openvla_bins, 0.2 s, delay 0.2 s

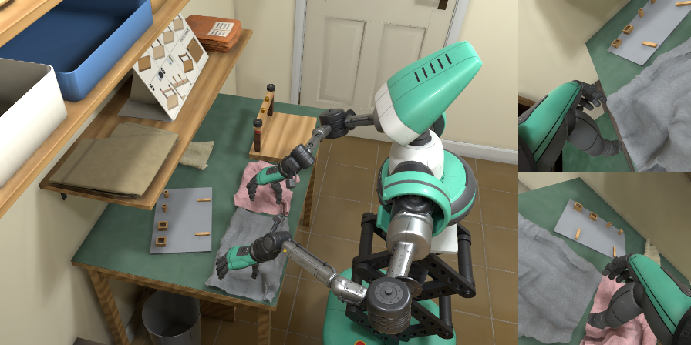R 21 87 1636, -4 74 68, -98 -17 13, 71, tips 15 4 125, 21 89 126, 4 90 125, -13 90 122, -27 92 108. L -56 290 1441, -4 73 68, 97 20 -16, 71, tips 15 -4 124, 21 -90 125, 4 -90 125, -13 -91 122, -27 -92 108. Base. Camera 1286, 0 -74 -67

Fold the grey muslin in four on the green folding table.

128 141 139 128 129 129 187 128 128 128 128 128 128 128 128 128 128 128 128 128 128 128 128 139 138 128 128 128 189 128 128 128 128 128 128 128 128 128 128 128 128 128 128 128 128 128 128
